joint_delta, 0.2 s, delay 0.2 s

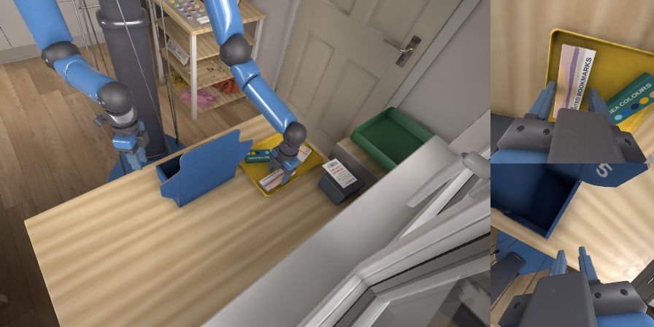R joints -24 0 107 -1 -96 -36, 438 -64 152, 17 5 -98, 85 -51 12, 25. L joints 22 28 46 0 -73 -95, 541 400 28, 0 0 -100, -96 -29 0, 61. Torso joints 777. Base. Camera 977 -39 834, -51 33 -79, 38 91 14

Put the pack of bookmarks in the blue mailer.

L500518452500529500493 B500500500
